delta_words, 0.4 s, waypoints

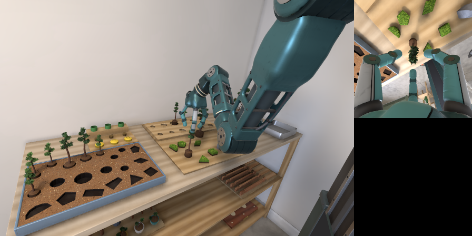R 101 310 690, 0 100 0, 84 0 -55, 56, tips 0 -36 152, 32 18 153, -32 18 153. Base. Camera 477, 4 37 93, 99 -10 0

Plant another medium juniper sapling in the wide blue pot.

R down 65 ccw 1 close 17t500510501i490495500m509495500 B500500500
